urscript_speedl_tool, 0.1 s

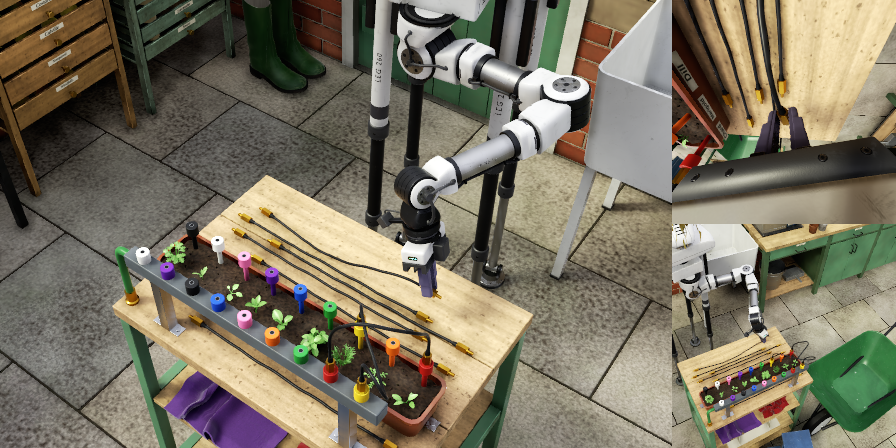R 168 1271 1058, 15 96 -24, 43 15 89, 14. Base. Camera 2199, -1 72 70, 100 1 0

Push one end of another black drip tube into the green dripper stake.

speedl(in_tool([0.117, -0.071, -0.121, 0.22, 0.79, -0.73]), a=5)
rq_move(255)
set_base([0.000, 0.000, 0.00])
